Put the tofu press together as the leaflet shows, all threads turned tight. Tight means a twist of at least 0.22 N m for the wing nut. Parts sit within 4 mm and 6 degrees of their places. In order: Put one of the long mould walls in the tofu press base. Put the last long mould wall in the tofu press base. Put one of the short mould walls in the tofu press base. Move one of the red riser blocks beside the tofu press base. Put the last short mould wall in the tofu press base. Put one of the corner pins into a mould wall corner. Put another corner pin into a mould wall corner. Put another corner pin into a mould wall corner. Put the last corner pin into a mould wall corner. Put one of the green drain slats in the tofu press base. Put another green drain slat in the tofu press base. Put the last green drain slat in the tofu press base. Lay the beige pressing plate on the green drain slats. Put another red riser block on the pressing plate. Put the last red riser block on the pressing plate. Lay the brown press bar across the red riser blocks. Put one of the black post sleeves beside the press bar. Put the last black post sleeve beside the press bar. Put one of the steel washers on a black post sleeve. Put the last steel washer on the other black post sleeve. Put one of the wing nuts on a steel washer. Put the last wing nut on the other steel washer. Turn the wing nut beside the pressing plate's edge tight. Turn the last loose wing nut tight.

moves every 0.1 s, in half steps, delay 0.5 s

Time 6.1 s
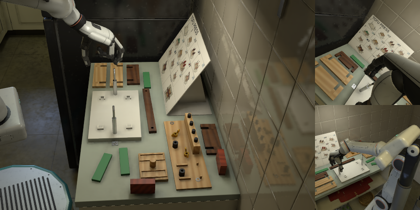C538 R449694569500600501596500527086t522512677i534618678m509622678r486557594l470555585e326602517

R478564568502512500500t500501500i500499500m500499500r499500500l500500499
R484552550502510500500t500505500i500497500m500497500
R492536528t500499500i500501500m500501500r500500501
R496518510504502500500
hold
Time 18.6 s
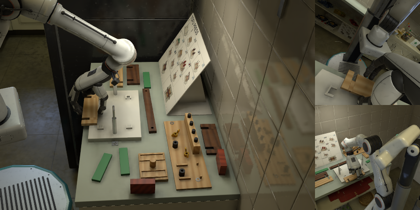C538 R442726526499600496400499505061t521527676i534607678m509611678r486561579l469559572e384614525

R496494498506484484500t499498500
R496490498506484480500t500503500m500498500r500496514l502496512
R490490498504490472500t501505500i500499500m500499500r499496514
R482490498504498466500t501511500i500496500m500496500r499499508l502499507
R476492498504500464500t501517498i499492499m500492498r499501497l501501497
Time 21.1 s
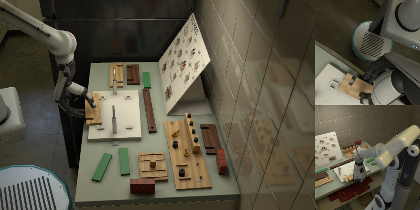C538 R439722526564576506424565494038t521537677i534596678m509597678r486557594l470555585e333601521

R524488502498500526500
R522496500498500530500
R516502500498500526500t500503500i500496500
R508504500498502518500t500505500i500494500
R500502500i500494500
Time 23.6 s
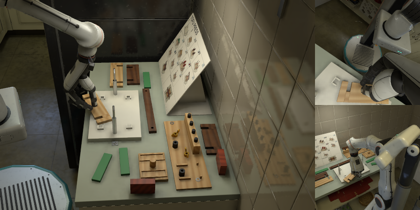C538 R443718526541591504409541493006t521557677i534573678m509595678r486557594l470555585e353602523

R504464502500502500500m500495500
R520462502502510504500m500495500
R540468504504520510500m500495500
R558480504506526512500m500495500
R566492506506530512500m500495500
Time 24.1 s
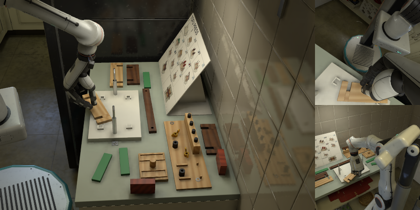C538 R443715526541591504409541493001t521559677i534573678m509588678r486557594l470555585e352602523

R568498506508532512500m500495500
R568500506510532510500m500495500
R568500504510532508500t501505499i499497499m500498499r500500499
R568498504510532508500t502514495i498493497m500495497r500500496l500501497
R566500504512530508500t503523491i497489496m499492495r500500496l501500496
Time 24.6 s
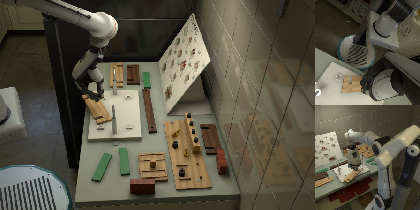C538 R452707527535594501407535508000t521559677i534573678m509580678r486557594l470555585e361604523

R562506504512530506500t502514495i498493497m499495497r500500496l501501496
R546518502508524504500t501504499i499497499m500499500r500500496l501501496
R524530500504512500500t500500499i500499500m500501501r500500496l501501496
R508528500i500499500r500501496l500500497
Rt500501499l499501498
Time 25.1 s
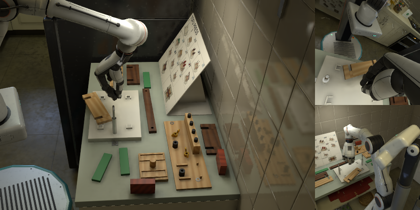C538 R470707529524597500410522539000t521561676i534573678m509575677r486557592l470556583e384613521

Rr499502499
R498498500l500500501
Rt501503500i499498499
R490500502500494502500t501498500i500503500m501505500r500500501
R476502504500482504500t500482502i501515502m501519502r500500503l501499503
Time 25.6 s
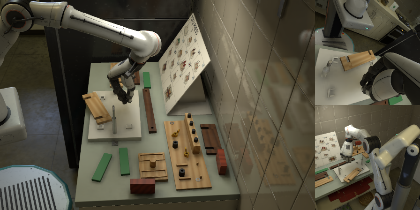C538 R479713530521598502416517552000t521560676i534573678m508575677r486557585l470557577e395621519

R460506508498466506500t501471502i501529502m500526501r500497505l501498504
R448508510496454508500t500465501i501532500m500528500r500497505l501498504
R440510514494448512500t500476499i498522498m500520499r500499504l501499503
R436510514492444512500i499513498l500500503
R436512516490442512500r500501502
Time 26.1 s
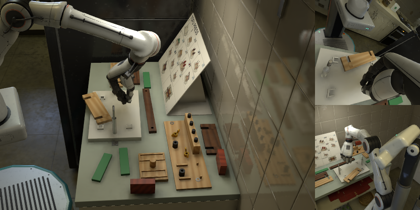C538 R477713530520598503414516549000t521559676i534575678m509578677r486558586l469557578e395621519

R434512516490442512500i500503500r500501502
R436510516488446510500
R436510514488448508500
R448512512490458508500
R464518508492470506500
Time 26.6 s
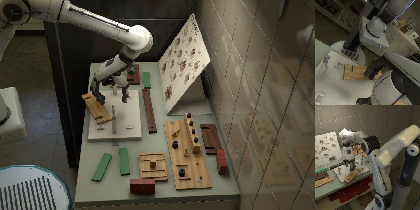C538 R462716533511599505401511504070t521520677i534611678m509612678r486556592l470555584e391618525

R482514504496484504500
R492506502
hold
hold
R498502498
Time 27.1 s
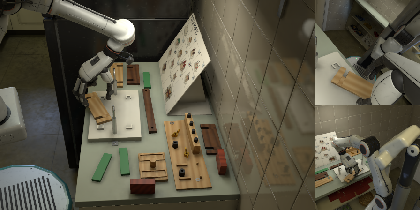C538 R447719537503600499409503459072t521519677i534613678m509613678r486557594l469555584e381613532

R498514498
R498528498498500500500
R500528498
R500520498
hold
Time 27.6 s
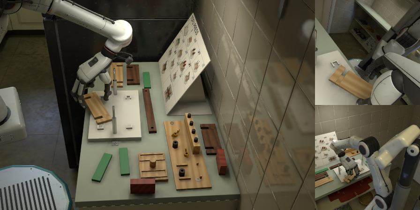C538 R445721537502600498411501455072t521519677i534613678m509613678r486557594l469555584e381613533

R496510498t501503500i500497500m500497500
Rt501508500i500492500m500492500
Rt501512500i500488500m500488500
Ri500490500m500495500
Rt501501500i500501500m499500500
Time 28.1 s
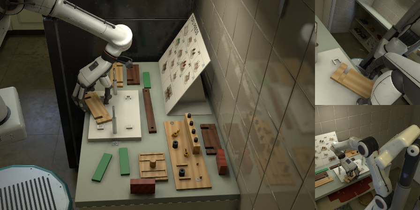C538 R445726537503600498411502455071t521521676i534613678m509613678r486557594l469555584e383614534

Rt501506499i500501499m499498498r500500498l501501499
Rt501513498i499497499m500494498r500500496l501501496
Rt501519498i499493499m500492498r500500496
Rr500500496l501501496
Rt502520497i499493499m500490498r500500496l501501496
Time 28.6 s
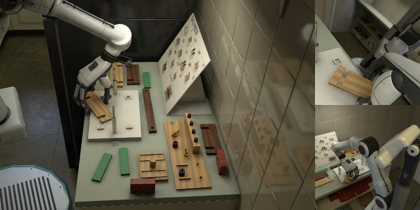C538 R446726537504600498411503454058t521524677i534602678m509605678r486557594l469555584e382613533

Ri499492499m500489498r500500496
Rr500501496l500501497
Rr500501496l500501497
R496506498i500493499r500501496l500501497
R496496498
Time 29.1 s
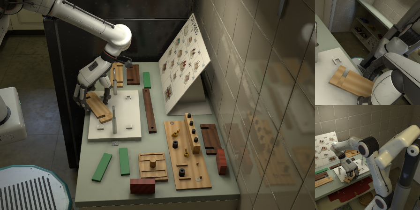C538 R446726537504600498411503454056t521526676i533602677m509604677r486557589l470557579e382613533

R496482496t501520497r499501497l500501498
R498464496500504502500
R496456496500506500500
R492466492500516500500r500502499
R488482486500528500500
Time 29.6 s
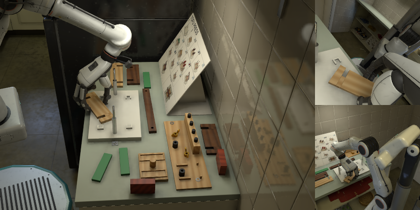C538 R445726537504600498411502454055t522526676i534601678m509603678r486558582l470558574e382613533

R486496482500534500500
R484504480500536498500
R484508482500536498500
R486508484500532498500
R490514486500522500500
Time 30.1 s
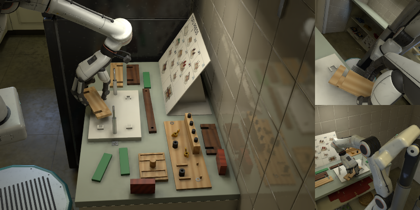C538 R444718535503600498407502463055t522526676i534601678m509603678r486560580l469559573e380612532

R492518492502514500500
R496514498
hold
R498498498
hold
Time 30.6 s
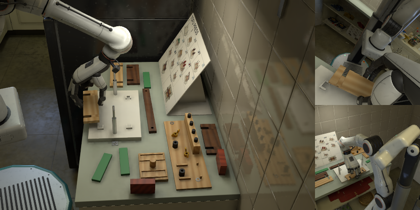C538 R441720530503600496400503495055t522526676i534601678m509603678r486560580l469559573e379611527

hold
R498498500
R498502500498502500500
R500512498498504500500
R502516496498504500500
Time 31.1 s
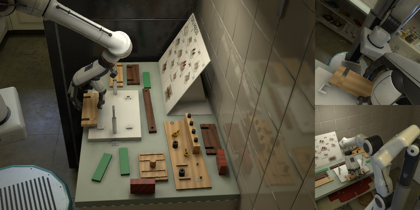C538 R440722530503600497400503498055t522526676i534601678m509603678r486560580l469559573e380611526

R502514496
R500508498
hold
hold
R498500500t500514498i499494499m499492498
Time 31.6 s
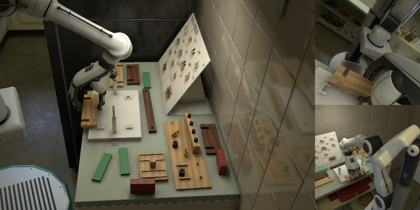C538 R441724530503600496400503500055t522526676i534601678m509603678r486560580l469559573e380612526

Rt500505500i500498500m500497500
Rt500499500i500501500m500501500
Rt500499500i500501500m500501500
Rt500499500i500502500m500502500
Rt500498500i500503500m500502500
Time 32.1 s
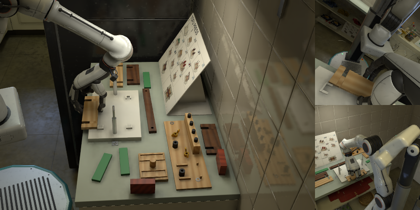C538 R441726529503600496400503500055t522526676i534601678m509603678r486560580l469559573e382612526

Rt500495500i500507500m500506500r500499502l500499502
Rr500496504l500498505
Ri500504500r500498508l500498504
Rr500499506l501498507
R500498498500498498500t499499500r500500504l501499506
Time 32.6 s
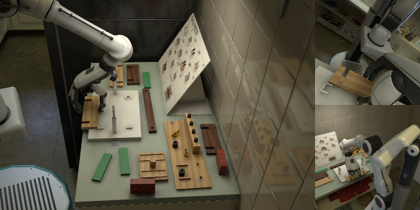C538 R441726530503600496400503500059t522524677i534603678m509606678r486560580l469559573e382612526

R498494498504490488500r500500503l501499506
R496490498510482478500t500504500i500498500m500497500r500500506
R488488498508488470500m500498499r500500504
R482490498504496466500t501511499i499495499m500495498r500500499l501501498
R478492498504500464500t500504500i500496500m500496500r500500501l500500501
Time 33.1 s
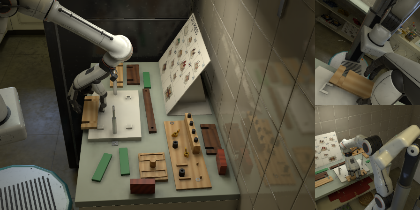C538 R441726530503600496400503500070t522519677i534610678m509611678r486557588l469556580e382612526

R476494498504500462500t500504500i500495500m500496501l500500501
R476498496502500464500t499503501m500496501
R476502498502500464500i500495500m500495500
R478508498502498466500t500504500i500495500m500495500
R480512498502498470500t500506500i500495500m500495500
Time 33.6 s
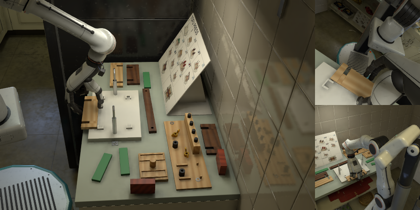C538 R440724530528596502404528492059t522527676i533606678m509607677r486557592l470556583e366605525

R486514498502500480500i500496500m500496500
R492514498502500488500t500501500i500499500m500499500
R502508498t500506498i500496499m500496499r500500499l501500499
R508502500t500502500i500499500m500499500r499500500l501500500
R510500500t500505499i500498500m500498499r500500499l500500499
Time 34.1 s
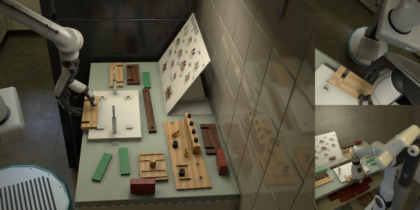C538 R436724529558581504419559493047t521531677i534599678m509600678r486557594l469556585e338601521

R508496500t500508499i500497500m500497499r500500496l500500496
R506488500t500499500i500501500m500501500r500500501l500500501
R504482500r500500502l501500502
R504478500m500502501
R506476500i500501500
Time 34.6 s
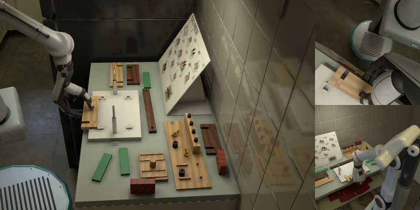C538 R436726529565576505424565494036t522538676i534595678m509595678r486557593l470556584e332601520

R508476500
R510476500
R516480500500500504500
R520482502500500508500
R524486502498500518500
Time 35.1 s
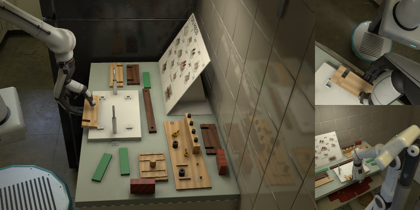C538 R437722529565576505424565494037t521538676i534596678m509597678r486557594l470556585e332601520

R524488502498500526500
R522496500498500530500
R514502500498500528500t500502500i500498500m500497500
R506504500498500518500t500504500i500496500m500495500
R500502500i500496500m500495500
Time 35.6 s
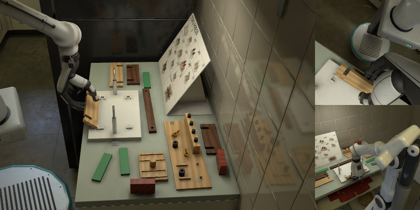C538 R441717530561579505421561494038t521537676i534597678m509597678r486557594l470556585e334601521

R494502498500500502500t500504500i500495500m500495500
Rt500503500i500496500m500495500
R496502498t500503500i500495500m500494500
R494502500t500503500i500495500m500494499
Rt500503500i500495500m500494499
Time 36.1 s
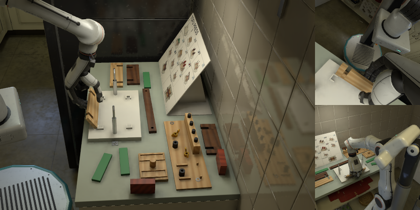C538 R444717530542591504409542492032t522540676i534594678m509593678r486557594l470556585e353602523

R494500500t500503500i500495500m500495500
Rt499503500i500495500m500496500
Rt499504500i500495500m500495500
Rt500504500i500495500m500495500
Rt500501500i500495500m499500500
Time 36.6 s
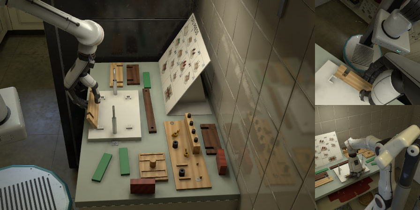C538 R443718530541591504409541492019t522545676i534586678m509585678r486557594l470556585e353602523

Rt500499500i500494500m500501500
Rt501510497i499496498m500495497r500500498l500500498
Rt502520494i498493496m500490496r500500496l500500496
Rt503528491i497490495m499488495r500500496l501500496
R500500498t503525492r500500496l501501496
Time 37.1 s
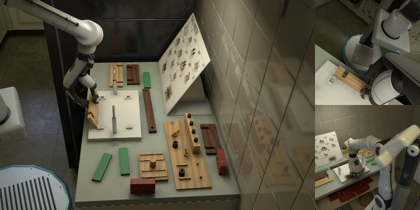C538 R442718530541591504409541492009t521548677i534579678m509579678r486557594l470556585e352602523

Ri497488496r500500496l501501496
Rm499487494r500500496
Rr500501496l500501497
Rr500501496l500501497
hold
